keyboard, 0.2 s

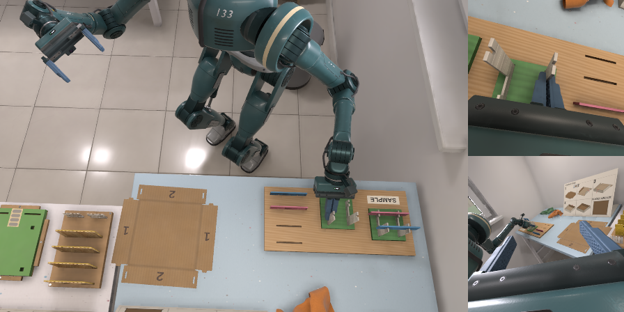R -396 760 591, 71 7 -70, -70 17 -69, 110. L 292 1053 253, -3 73 -68, -100 -1 4, 3. Base. Camera 1874, 0 92 39, 100 0 0

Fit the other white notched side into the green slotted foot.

L> z23
